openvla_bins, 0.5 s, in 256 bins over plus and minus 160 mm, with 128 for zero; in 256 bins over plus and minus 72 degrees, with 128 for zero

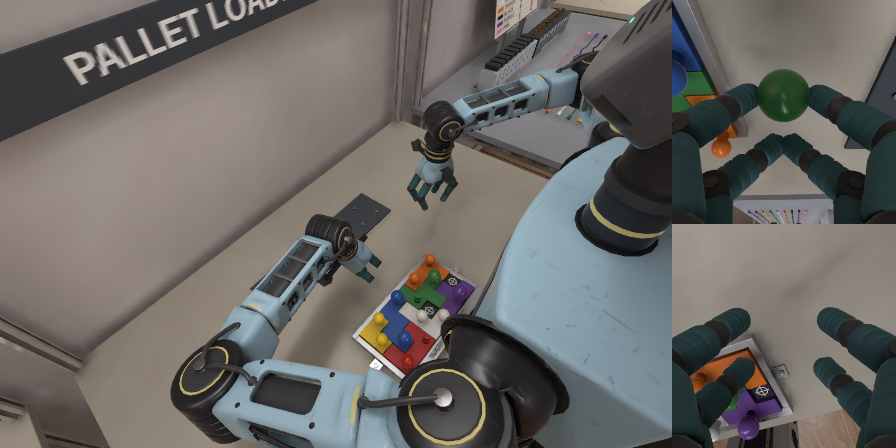R 241 -69 877, 9 64 76, 89 -39 23, 40, tips 19 -28 131, 19 28 131, -19 28 131, -19 -28 131. L 68 95 819, 37 34 86, -69 -52 50, 26, tips 18 21 131, 19 -22 131, -19 -6 130, -19 5 130. Base. Camera 1651, -8 -64 -76

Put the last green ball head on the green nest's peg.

128 128 128 128 128 128 91 128 128 128 128 128 128 128 128 128 128 128 128 209 152 108 129 139 140 27 128 128 128 128 128 128 128 128 128 128 128 128 128 128 128
